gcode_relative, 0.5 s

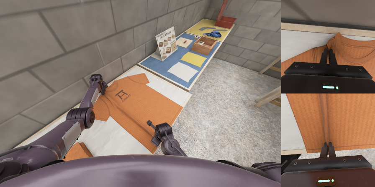R 269 -110 16, 0 1 -100, 76 -65 0, 4. L 662 348 16, 10 11 -99, 76 -65 0, 6. Base. Head 0 52. Camera 129 0 706, 61 0 -79, 0 -100 0

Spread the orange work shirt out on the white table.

T1 G91 G1 X-0.3 Y0.2 Z51.8 A0.0 B0.0 C0.0 S0.0
T2 G91 G1 X0.1 Y0.0 Z51.9 A0.0 B0.0 C0.0 S5.8
